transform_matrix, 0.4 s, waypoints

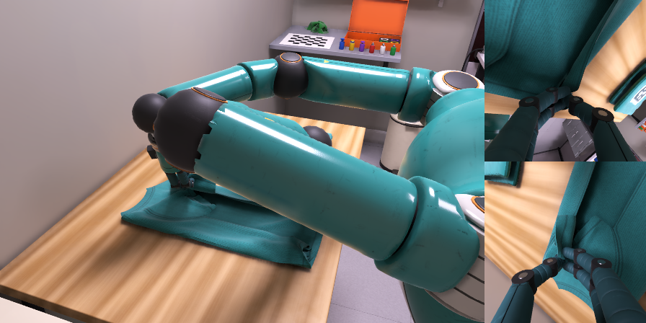R 608 -71 67, 2 -47 -88, -37 82 -45, 0, tips 0 -9 146, 12 3 147, -12 3 147. L 326 -120 38, 2 -48 -88, 55 -73 41, 0, tips 0 3 145, 12 -1 145, -12 -6 147. Base. Camera 213 616 572, 30 -81 -50, -93 -36 2
right matrix: -0.929 -0.370 0.016 0.608 -0.333 0.816 -0.473 -0.071 0.162 -0.445 -0.881 0.067; gripper: 0.000; thumb: 0.000 -0.009 0.146; index: 0.012 0.003 0.147; middle: -0.012 0.003 0.147
left matrix: 0.837 0.547 0.021 0.326 0.488 -0.730 -0.479 -0.120 -0.247 0.411 -0.878 0.038; gripper: 0.000; thumb: 0.000 0.003 0.145; index: 0.012 -0.001 0.145; middle: -0.012 -0.006 0.147
base: 0.000 0.000 0.000

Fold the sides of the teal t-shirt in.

right matrix: -0.928 -0.371 0.028 0.608 -0.329 0.783 -0.528 -0.052 0.175 -0.499 -0.849 0.054; thumb: 0.000 0.008 0.138; index: 0.012 -0.010 0.141; middle: -0.012 -0.010 0.141
left matrix: 0.728 0.686 0.019 0.326 0.589 -0.610 -0.530 -0.114 -0.352 0.397 -0.848 0.036; thumb: 0.000 -0.013 0.137; index: 0.012 0.007 0.142; middle: -0.012 0.007 0.141
